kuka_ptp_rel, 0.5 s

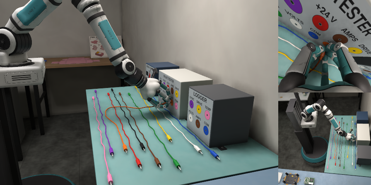R joints 32 45 106 -52 -26 139, 682 -280 56, 75 -6 -66, -28 -93 -24, 6, tips 0 -9 143, 11 -3 143, 5 8 142, -7 13 145, -14 -6 144. Torso joints 666. Base. Camera 235 -1131 393, 33 90 -29, 94 -35 -1

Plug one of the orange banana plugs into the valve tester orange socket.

PTP_REL {A1 -0.20, A2 0.23, A3 -0.59, A4 -0.31, A5 0.31, A6 0.53}
GRIP(4.5)
SET_thumb({thumb_x 0.0, thumb_y 1.6, thumb_z -0.4})
SET_index({index_x -1.6, index_y 1.0, index_z -2.1})
SET_middle({middle_x -1.6, middle_y -1.5, middle_z -1.1})
SET_ring({ring_x 1.6, ring_y -1.5, ring_z -1.1})
SET_little({little_x 1.6, little_y 0.1, little_z -2.1})
